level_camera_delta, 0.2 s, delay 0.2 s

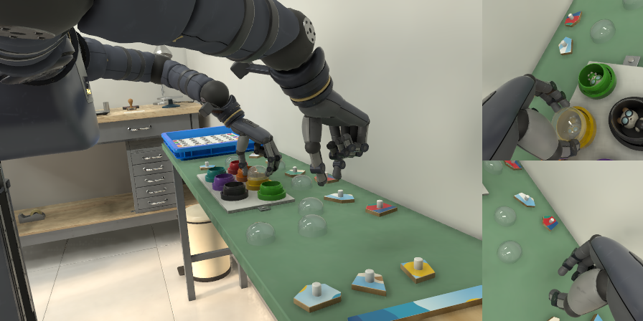R 122 163 581, 0 100 0, 74 0 67, 12, tips 15 28 124, 15 66 125, 7 44 74, -10 41 66, -21 39 60. L 24 250 965, 1 100 0, -94 1 34, 46, tips 14 -14 124, 24 -73 125, 7 -75 125, -10 -41 57, -22 -42 52. Base. Camera 301, -2 22 97, 100 8 0

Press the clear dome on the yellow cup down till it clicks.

R502501501500500500501t500500500i500500500m500500500r500500500l500500500 L499495501500500501484t502479497i499509498m500509498r499498499l500500500 B500500500
